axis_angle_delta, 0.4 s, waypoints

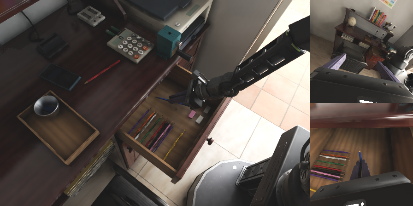R -98 -608 44, 24 -62 -75, -93 -36 0, 6. L 476 75 432, -13 -90 -42, -97 3 23, 110. Camera 305 -449 792, -41 -24 -88, -59 81 5

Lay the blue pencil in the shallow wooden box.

right position: 0.0 4.1 6.0; rotation: 0.28 -0.16 -0.95 0.3; gripper: 0.4
left position: 0.1 0.0 0.0
